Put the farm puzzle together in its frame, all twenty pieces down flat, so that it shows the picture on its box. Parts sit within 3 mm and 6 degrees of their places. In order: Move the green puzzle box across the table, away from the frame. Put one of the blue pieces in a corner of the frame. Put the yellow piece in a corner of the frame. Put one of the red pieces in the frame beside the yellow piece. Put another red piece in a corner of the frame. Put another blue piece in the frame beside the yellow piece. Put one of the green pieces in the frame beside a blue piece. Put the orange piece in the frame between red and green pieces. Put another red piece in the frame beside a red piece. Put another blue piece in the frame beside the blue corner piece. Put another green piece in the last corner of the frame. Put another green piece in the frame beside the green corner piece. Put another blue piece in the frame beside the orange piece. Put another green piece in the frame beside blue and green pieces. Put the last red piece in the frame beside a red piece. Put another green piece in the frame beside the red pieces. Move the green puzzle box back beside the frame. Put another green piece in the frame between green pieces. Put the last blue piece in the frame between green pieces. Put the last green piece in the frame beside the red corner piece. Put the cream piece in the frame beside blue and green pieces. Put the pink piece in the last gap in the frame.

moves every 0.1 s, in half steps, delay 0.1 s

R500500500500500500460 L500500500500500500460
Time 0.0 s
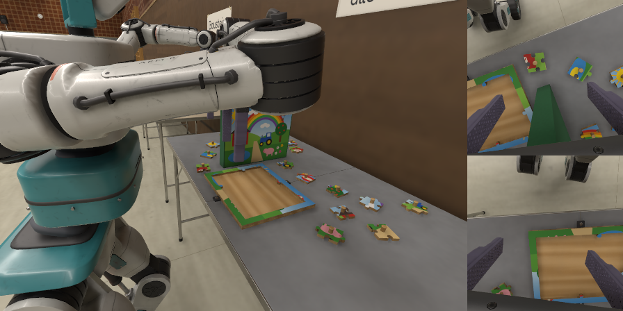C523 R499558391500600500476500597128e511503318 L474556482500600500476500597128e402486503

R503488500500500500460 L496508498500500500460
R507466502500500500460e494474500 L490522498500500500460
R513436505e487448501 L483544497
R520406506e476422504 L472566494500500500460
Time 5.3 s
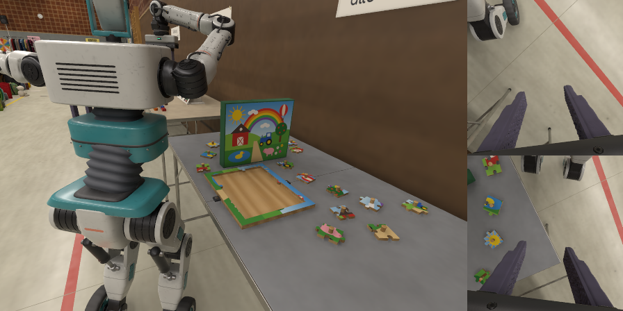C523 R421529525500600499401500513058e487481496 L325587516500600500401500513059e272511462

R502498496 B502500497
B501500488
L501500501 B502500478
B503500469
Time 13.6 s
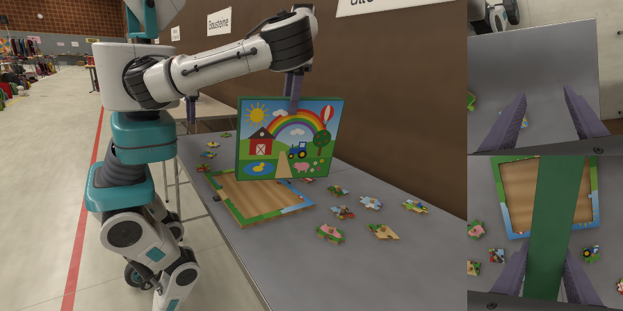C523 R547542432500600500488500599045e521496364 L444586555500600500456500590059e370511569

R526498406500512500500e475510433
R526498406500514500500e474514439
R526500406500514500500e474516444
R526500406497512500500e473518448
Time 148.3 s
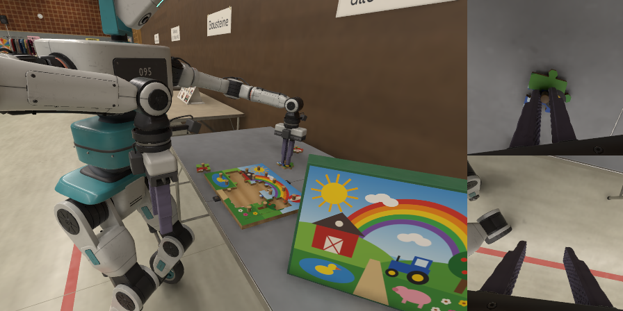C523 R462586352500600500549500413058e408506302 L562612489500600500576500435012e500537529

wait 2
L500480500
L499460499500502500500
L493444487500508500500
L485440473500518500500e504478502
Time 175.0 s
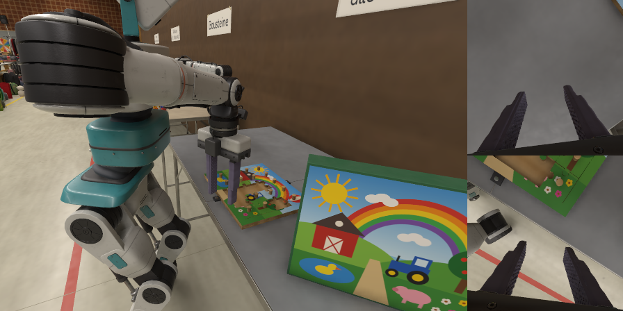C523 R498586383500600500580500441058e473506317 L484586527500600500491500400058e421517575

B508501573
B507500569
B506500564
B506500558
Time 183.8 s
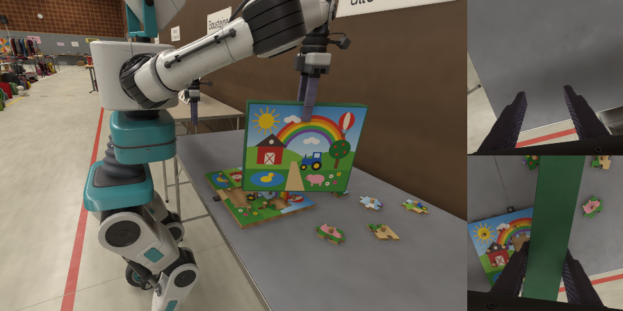C523 R549542422500600500507499400045e515487359 L449586550500600500530500405058e377517572

R474500594501486501500
R472500596500486500500
R471498594501488499500
R472498593501488499500
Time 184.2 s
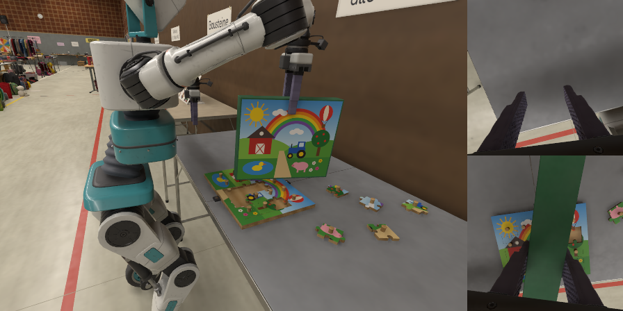C523 R543542444500600499518499402045e519484376 L449586550500600500530500405058e377517572

R474498594501486499500
R474498594500486500500e498490585
R472498596500486500500e491490586
R472500593501486499500
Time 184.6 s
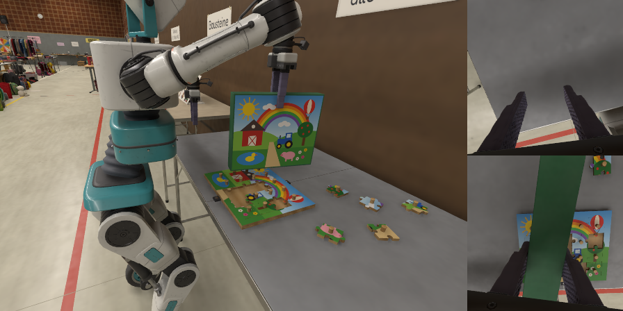C523 R537542465500600499528499404045e519482396 L449586550500600500530500405058e377517572

R472500593501486499500
R474498594501488499500
R475498587501488499500
R477498574501490499500
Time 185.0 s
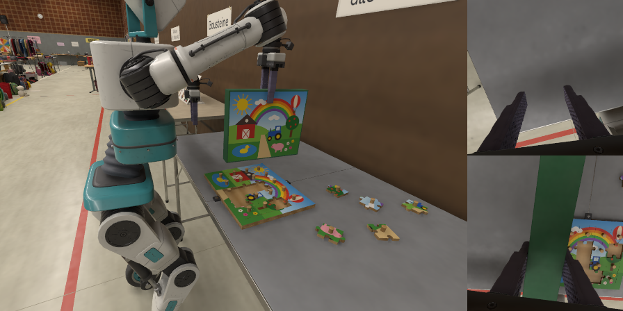C523 R531542486500600499538499407045e514484416 L449586550500600500530500405058e377517572

R483498558501492499500
R488500545500494500500
R492506530500496500500
R495516518
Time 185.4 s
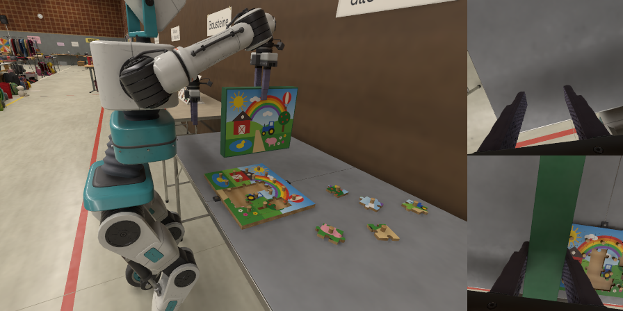C523 R527542498500600499543499410045e509486427 L449586550500600500530500405058e377517572

R500528508501498499500
R500538503
R500540500
R499536499
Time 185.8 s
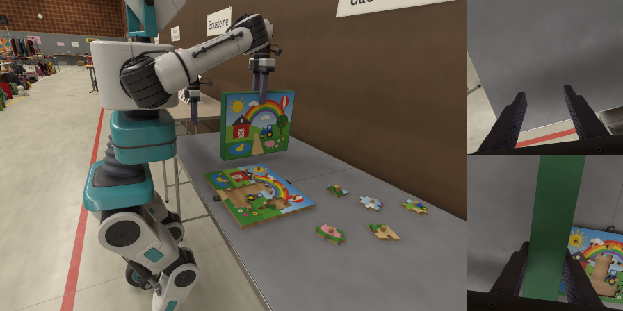C523 R527549500501600500545500410045e511489427 L449586550500600500530500405058e377517572

R500526497
R500518500
R500510500
R500506500
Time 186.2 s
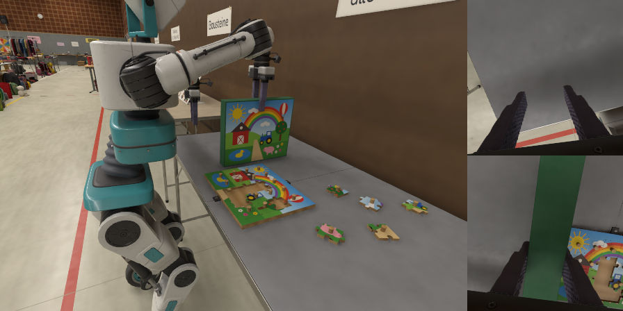C523 R527555500500600500544500410045e512491426 L449586550500600500530500405058e377517572

R500502500
R500500500
hold
R500500500501500501540
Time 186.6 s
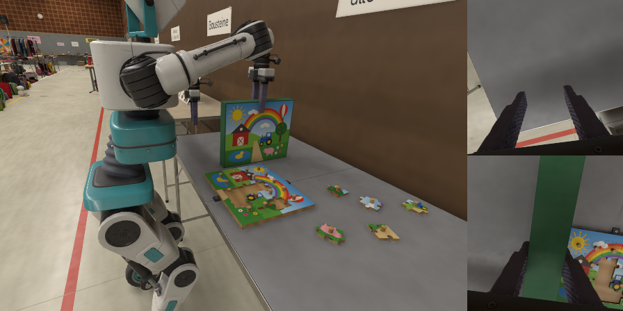C523 R527556500500600500544500410045e512491426 L449586550500600500530500405058e377517572

R500500500501500501540
R499500501500500500540
R499500501500500500540
R500500500500500500520
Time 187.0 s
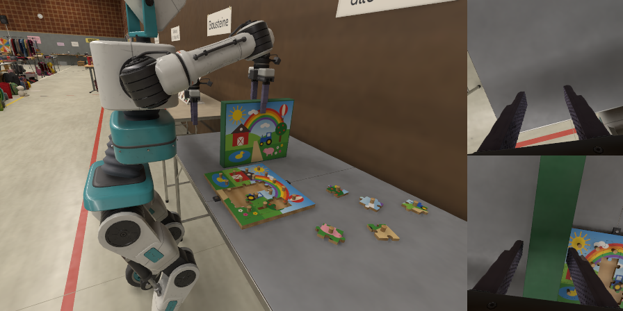C523 R527556500500600500544500410085e512491426 L449586550500600500530500405058e377517572

hold
hold
hold
hold
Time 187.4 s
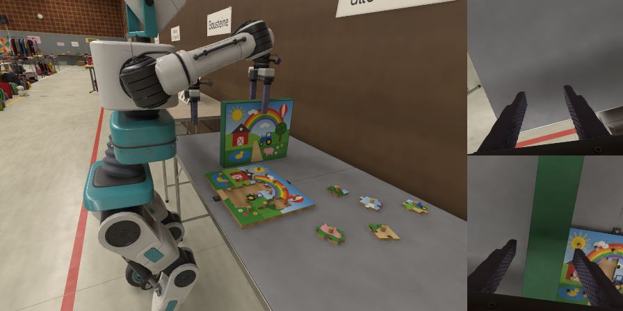C523 R527556500500600500544500410088e512491426 L449586550500600500530500405058e377517572

hold
hold
hold
hold
R499476499
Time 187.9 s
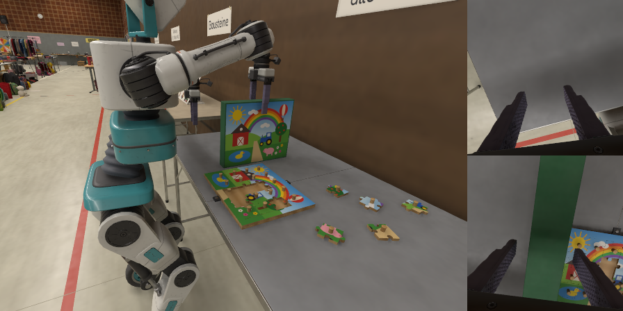C523 R527556500500600500544500410088e512491426 L449586550500600500530500405058e377517572

R499452499
R500444500
R500448500
R500446500
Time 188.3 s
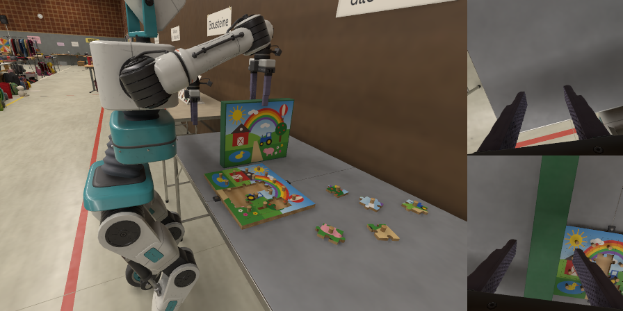C523 R527544500500600500544500410088e509487427 L449586550500600500530500405058e377517572

R500448497499500501470
R502462487
R503480475
R508482453
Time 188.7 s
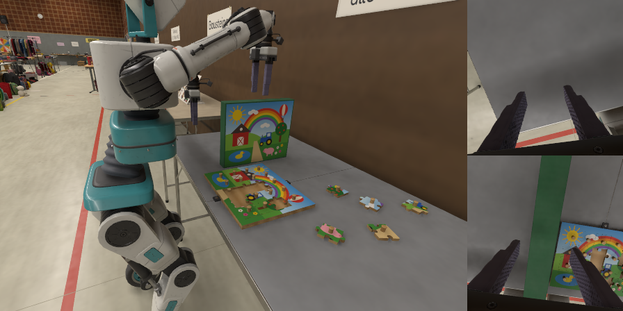C523 R527536497500600500544500410057e508483426 L449586550500600500530500405058e377517572

R509478434
R510480415500500500500
R515484403e523478400
R515488397
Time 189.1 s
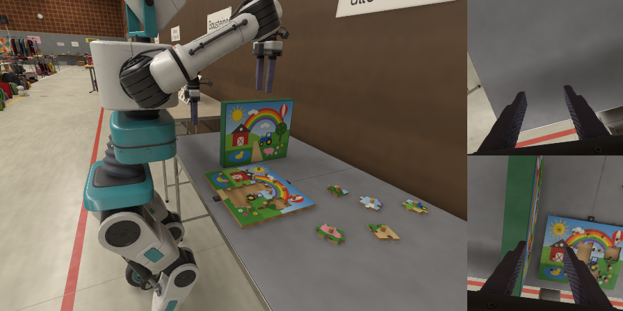C523 R530532479501600500544500410058e514479406 L449586550500600500530500405058e377517571

R514492396
R514492396
R514494396
R513494404
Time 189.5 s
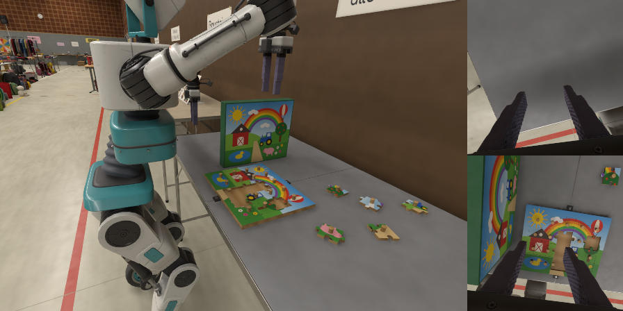C523 R533530456500600501544500410058e517479384 L449586550500600500530500405058e377517571

R512494417
R509496434
R507498449
R506498466
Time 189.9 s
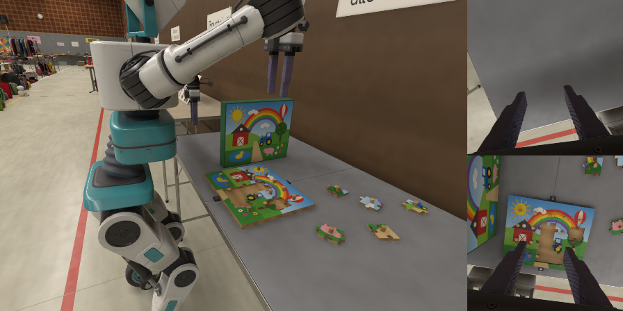C523 R535529440500600500544500410058e516481370 L449586550500600500530500405058e377517571

R503498480
R502498490
hold
hold
